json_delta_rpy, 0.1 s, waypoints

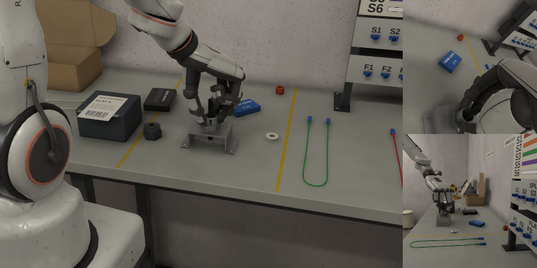R 546 -93 938, 0 0 -100, 80 -60 0, 22, tips 21 46 176, 34 89 178, 8 89 177, -14 57 89, -30 57 80. Camera -302 -378 1418, 81 29 -51, 34 -94 0

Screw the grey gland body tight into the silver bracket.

{"arm": {"position": {"x": 1.3, "y": 0.0, "z": 0.4}, "rotation": {"roll": -0.1, "pitch": 0.1, "yaw": -41.5}, "grip": 0.05, "thumb": {"thumb_x": 1.9, "thumb_y": 15.8, "thumb_z": -4.9}, "index": {"index_x": -2.0, "index_y": -9.8, "index_z": -2.7}, "middle": {"middle_x": -0.5, "middle_y": -8.1, "middle_z": -3.3}, "ring": {"ring_x": -0.9, "ring_y": 1.0, "ring_z": -6.6}, "little": {"little_x": 0.2, "little_y": 1.4, "little_z": -4.3}}}
